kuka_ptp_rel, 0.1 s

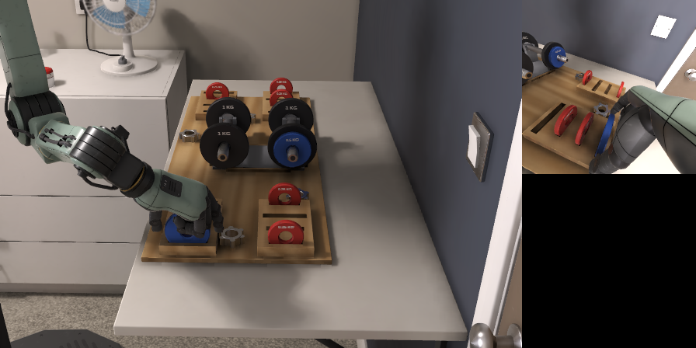R joints 86 14 93 42 -96 -38, 268 -452 72, 20 31 -93, 84 -54 0, 68, tips 19 -3 148, 19 116 150, 8 53 90, -13 49 80. Torso joints 787. Base. Camera -144 -1385 738, 46 75 -48, 85 -52 1

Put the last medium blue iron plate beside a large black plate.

PTP_REL {A1 -0.07, A2 -0.02, A3 -0.26, A4 -0.04, A5 0.25, A6 -0.12}
